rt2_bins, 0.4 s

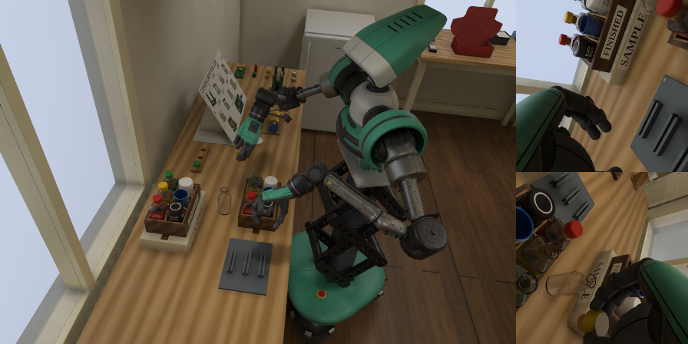R 475 12 196, 40 -11 -91, 23 97 -2, 23, tips 15 27 124, 23 64 125, 6 66 126, -10 42 56, -22 42 51. L 421 338 193, 23 41 -88, -87 50 0, 38, tips 15 -20 124, 23 -73 125, 6 -73 125, -10 -40 66, -22 -39 59. Base. Camera 577 1094 1061, -11 -75 -66, -99 11 5

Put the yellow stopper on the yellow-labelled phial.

0 99 181 121 127 128 157 235 128 128 128 128 128 128 128 128 128 128 128 128 128 128 128 128 128 128 128 128 128 154 128 128 128 128 128 128 128 128 128 128 128 128 128 128 128 128 128 128
